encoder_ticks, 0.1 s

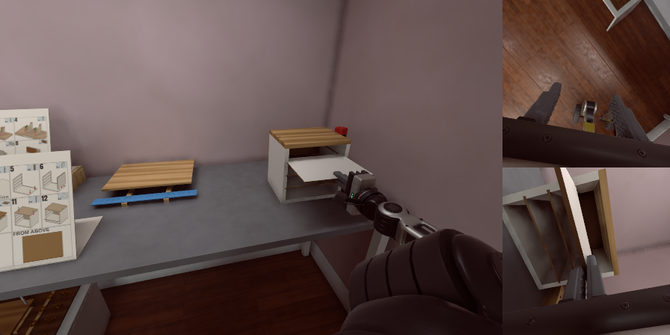R joints -56 33 60 107 142 8 8, 249 -699 933, 77 -64 0, 0 0 100, 4. L joints 122 62 -82 121 107 -104 -118, 366 239 1093, 30 0 -96, 0 -100 0, 70. Torso joints 336. Base. Head -52 25. Camera 97 -72 1242, 56 -71 -43, -79 -62 0
1407,2421,2726,3267,3667,2135,2139,4,3431,2749,1116,3420,3263,864,701,70,336,0,0,2048,1458,2336

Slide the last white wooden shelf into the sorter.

1436,2459,2712,3227,3663,2141,2141,0,3430,2749,1117,3420,3263,864,701,70,336,0,0,2048,1458,2336
